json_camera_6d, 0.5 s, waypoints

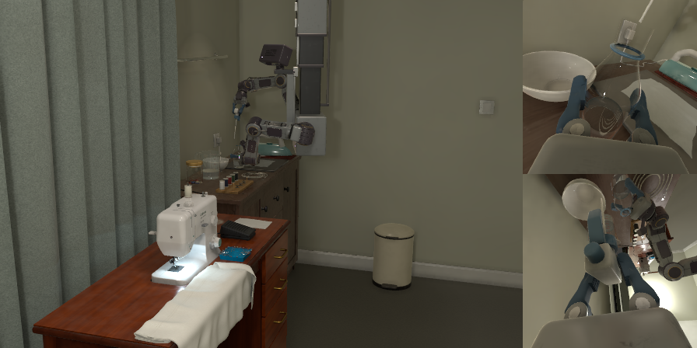R -141 -364 3567, -22 90 -38, 96 13 -26, 20. L -135 -107 3515, -54 -12 83, 84 -12 53, 62. Base. Camera 776, 0 -97 -22
{"right": {"position": [-0.141, -0.364, 3.567], "rotation": [0.185, 0.423, 0.887, 0.957, 0.128, -0.261], "gripper": 0.020}, "left": {"position": [-0.135, -0.107, 3.515], "rotation": [-0.036, -0.986, -0.165, 0.841, -0.119, 0.528], "gripper": 0.062}, "base": [0.000, 0.000, 0.000]}

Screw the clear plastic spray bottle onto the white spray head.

{"right": {"position": [-0.134, -0.360, 3.500], "rotation": [-0.369, 0.230, 0.900, 0.925, -0.008, 0.381], "gripper": 0.000}, "left": {"position": [-0.134, -0.081, 3.522], "rotation": [-0.039, -0.986, -0.164, 0.839, -0.121, 0.530], "gripper": 0.053}, "base": [0.000, 0.000, 0.000]}
